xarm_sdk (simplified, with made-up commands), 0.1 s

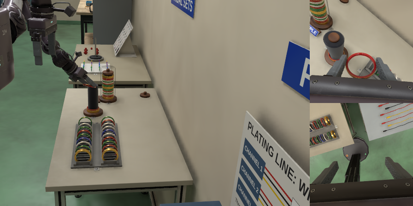R 348 -141 548, 0 0 -100, 0 -100 0, 110. L 319 547 208, 58 38 -72, 70 -68 21, 68. Base. Camera 737 -1193 858, -4 92 -39, 100 6 5
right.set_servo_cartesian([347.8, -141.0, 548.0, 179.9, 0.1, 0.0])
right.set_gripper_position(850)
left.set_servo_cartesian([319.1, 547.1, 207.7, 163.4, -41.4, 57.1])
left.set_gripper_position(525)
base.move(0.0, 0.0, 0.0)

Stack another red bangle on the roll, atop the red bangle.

right.set_servo_cartesian([348.1, -141.0, 547.9, 180.0, 0.1, 0.0])
left.set_servo_cartesian([318.5, 575.1, 208.7, 165.3, -49.3, 50.8])
left.set_gripper_position(464)
base.move(0.1, 0.0, 0.0)
